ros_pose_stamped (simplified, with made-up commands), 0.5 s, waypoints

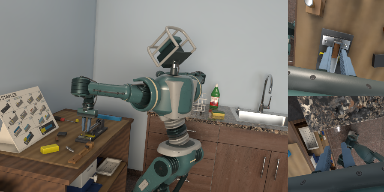R 356 -300 181, 0 0 -100, -86 -50 0, 25. L 375 331 80, -6 12 -99, 87 49 1, 20. Base. Camera -792 1170 577, 65 -74 -19, -74 -67 9
right_pose: {position: {x: 0.3560, y: -0.2995, z: 0.1811}, orientation: {x: -0.867, y: 0.498, z: 0.000, w: 0.002}}
right_gripper: {position: 0.0248}
left_pose: {position: {x: 0.3751, y: 0.3314, z: 0.0801}, orientation: {x: -0.503, y: -0.862, z: -0.036, w: 0.056}}
left_gripper: {position: 0.0197}
base: {forward: 0.0000, left: 0.0000, turn_left: 0.000}

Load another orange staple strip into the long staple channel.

left_pose: {position: {x: 0.4076, y: 0.3785, z: 0.1003}, orientation: {x: -0.401, y: -0.915, z: -0.018, w: 0.037}}
left_gripper: {position: 0.0215}
base: {forward: 0.0002, left: -0.0001, turn_left: 0.000}
